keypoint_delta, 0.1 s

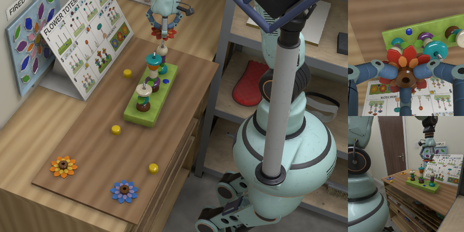R 50 1112 1381, 1 100 0, -85 1 -52, 25, tips 0 -21 132, 18 10 132, -18 9 132. Base. Camera 1378, 6 74 67, 100 -8 0

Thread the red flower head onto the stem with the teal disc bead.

R477507454488500490512500509t500504498i492496495m507497496 B500500500
